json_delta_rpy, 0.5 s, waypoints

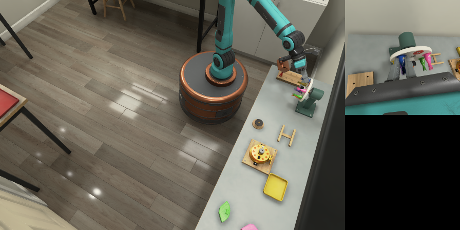R 584 -303 969, 65 -34 -68, -5 -91 40, 15. Base. Camera 330 -1342 1952, -26 46 -85, 89 45 -3

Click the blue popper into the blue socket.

{"arm": {"position": {"x": 0.4, "y": 0.0, "z": -0.8}, "rotation": {"roll": -0.6, "pitch": -1.3, "yaw": 0.5}, "grip": 0.27}, "base": {"forward": 0.8, "left": -0.1, "turn_left": 0.1}}
